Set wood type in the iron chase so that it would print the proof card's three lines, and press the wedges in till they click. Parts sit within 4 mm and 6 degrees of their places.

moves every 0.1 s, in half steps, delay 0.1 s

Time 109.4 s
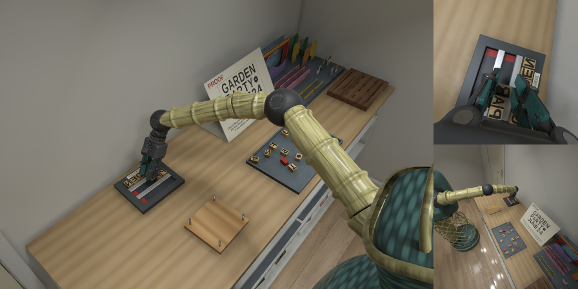C545 R432768474472591469427500568031e551666452

R500500500
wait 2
R501504498501500503500
R503512499501498503500
R503518499
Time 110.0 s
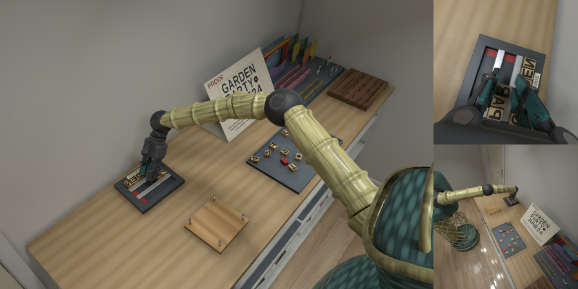C545 R433769474471591469427499568031e551666452

R500524500
R500524500
R500518500
R500512500
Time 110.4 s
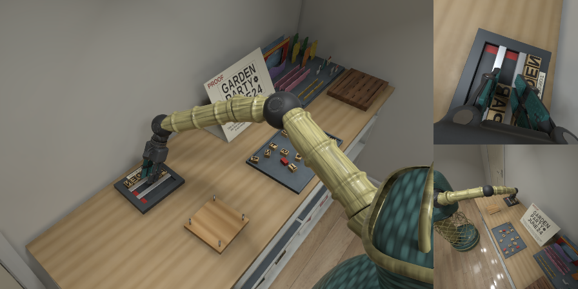C545 R433773474471591469426499568031e551669452

R500508500500500500510
R500506500500500500507
hold
hold
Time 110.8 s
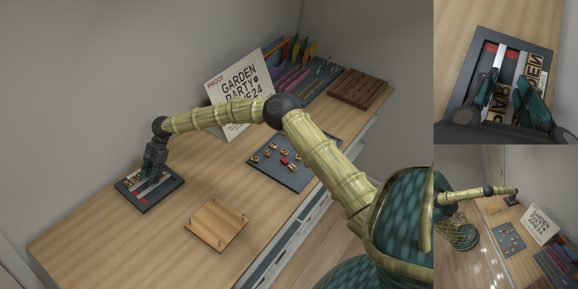C545 R433776474471591469426499568039e551671452

hold
hold
R499492497
R501482498
R513468501
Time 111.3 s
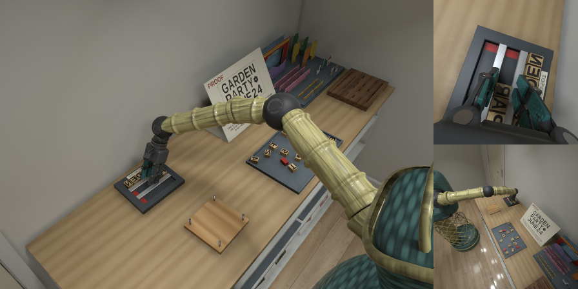C545 R433775474471591469426499568038e551670452

R531460504500502500500e540468514
R562460508500504500500
R592468511500504500500
R616480517500506500500
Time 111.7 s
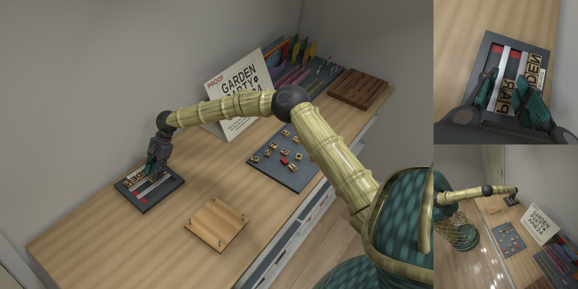C545 R440768475470591470428499569038e559663455

R630492516498506499500
R636498516498506499500
R635500518500506500500
R635500518499506497500
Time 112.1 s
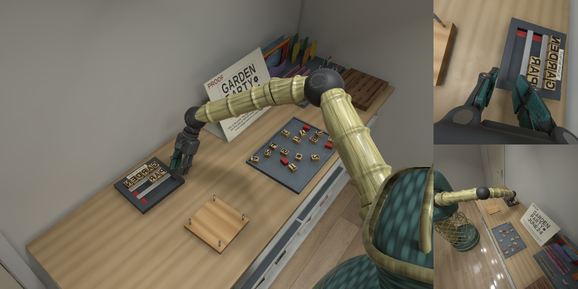C545 R467765478468591472431499572038e584653461

R638500517499506497500e622484508
R637498519499506497500e626490503
R637500519499506497500
R637500519498506499500
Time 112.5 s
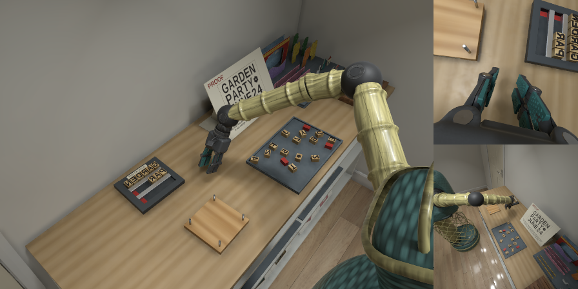C545 R493765481467591473434499575038e611649462

R636500516498506499500
R638500517499506497500
R637500519501506498500
R635500518501506498500
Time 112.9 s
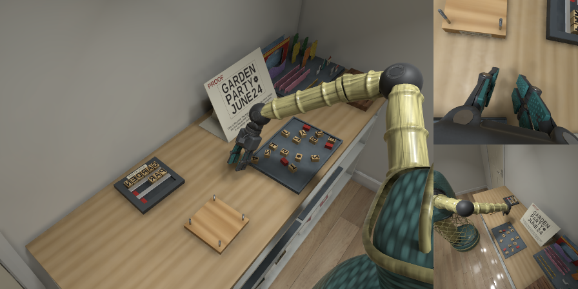C545 R526765486466590474439499579038e638649459

R633500517499504497500e624528466
R627502517499504497500
R619506516499506497500
R602510513
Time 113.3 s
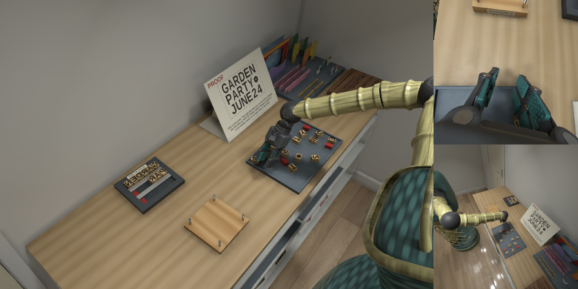C545 R551765489465590476442499581038e666655451

R588512512499504497500
R572514510
R556516505499502497500
R539514505
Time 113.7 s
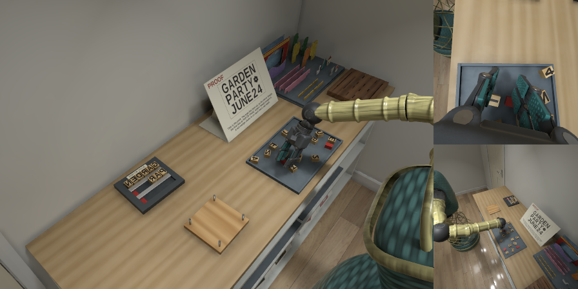C545 R574768492464590477445499583038e684665443

R525510503501502498500e516520492
R511504500e511512494
R505500498e503506499
Re500502500
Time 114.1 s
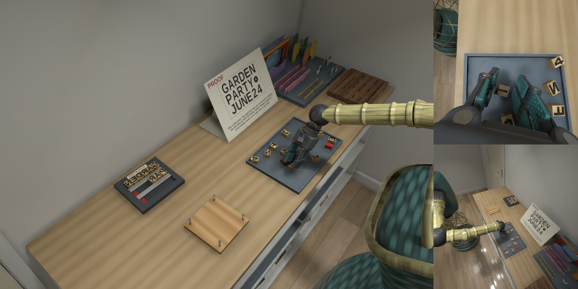C545 R580771493464590477446499584038e689669440

R498498495
hold
hold
hold
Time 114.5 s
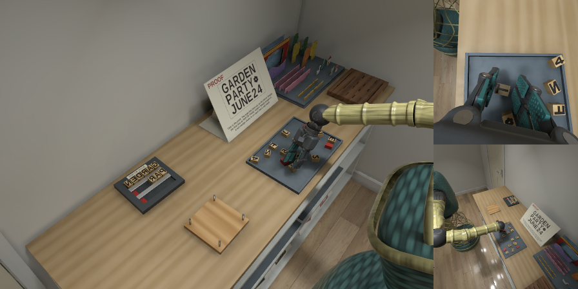C545 R581770493464590477446500584038e689668440

hold
hold
hold
R500502500
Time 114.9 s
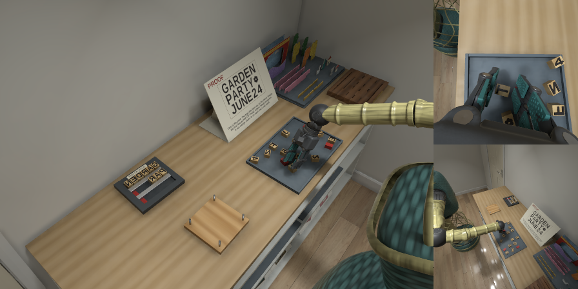C545 R580770493464591477446500584038e689668440

hold
hold
R502502501
hold
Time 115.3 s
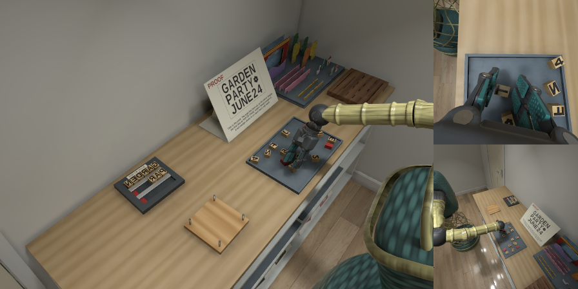C545 R580770493464591477446500584038e689669440

hold
R503512503500498500500
R505520504
R502522501
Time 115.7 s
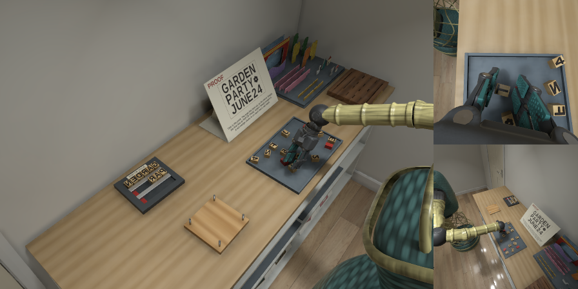C545 R580771493464591477446500584038e688670440

R499520497
R499514497501500498500
R498506499501500498485
R497502497
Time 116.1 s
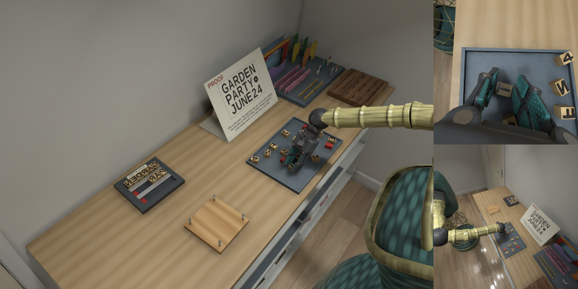C545 R581776493464590477445500584038e687670441

R497500497500500500500
hold
hold
R497490497
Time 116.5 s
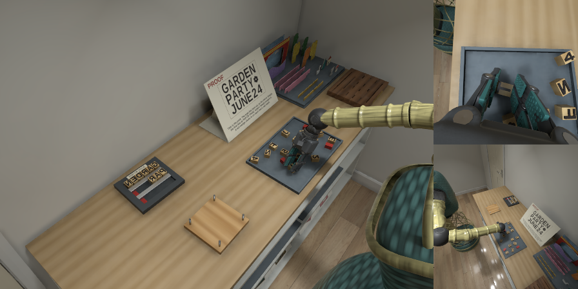C545 R581776494465591477445500584031e686669442

R499478497e511510494
R499460497
R494450498498502499500
R475450498498510495500
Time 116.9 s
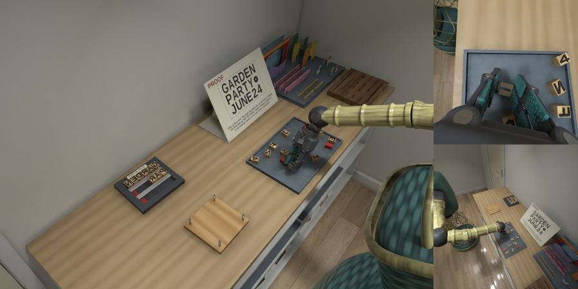C545 R581772493465591477445500584031e688670440

R452462496497520490500
R432478492495530485500
R418490489496536483500e408428536
R412496488497538481500e404442535
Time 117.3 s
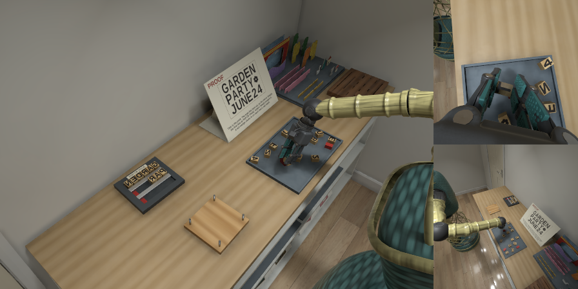C545 R572764493468592479458506590031e678656444

R401500488497546481500e408470536
R386500488497556480500e404492539
R381502491500560478500e403504538
R382504493501562481500e400508535
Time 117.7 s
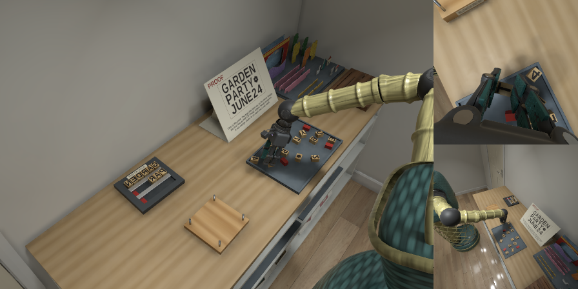C545 R555764491475596484486513598031e655646452

R386504495502564484500e397512532
R389504496504564484500e385496523
R391504497504564484500e358472510
R385500490506564485500e343454495
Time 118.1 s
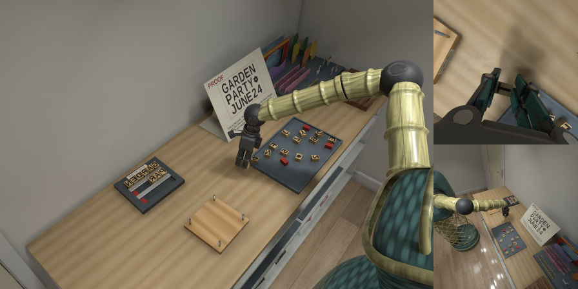C545 R528765489486599494533511594031e630646459

R381496484510564487500e334454483
R382496483512566487500e334460472
R382494483513568490500e334468461
R386498484515568491500e335478450
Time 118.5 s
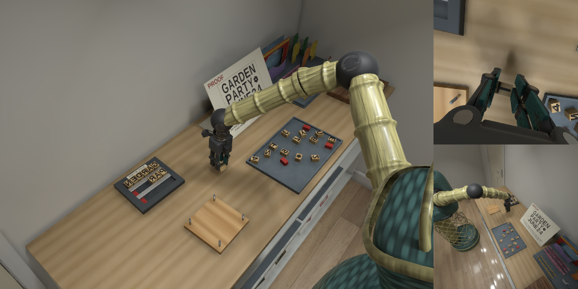C545 R504766487496600503574501567031e595637457

R386498482516568492500e338486441
R382496476518568492500e343496434
R378494472521568496500e344506426
R378494472525570497500e348516417
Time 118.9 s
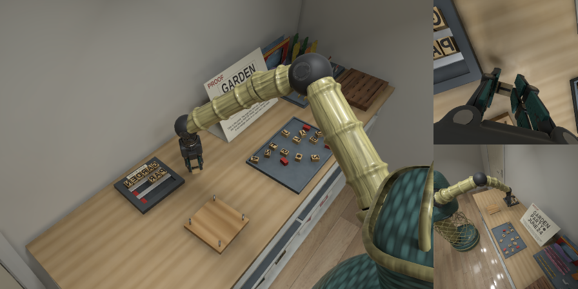C545 R475765483510599514598488515031e560634445

R384496472525568497500e360528415
R390498473526562500500e374538417
R403502474525554502500e396544426
R415508476523548503500
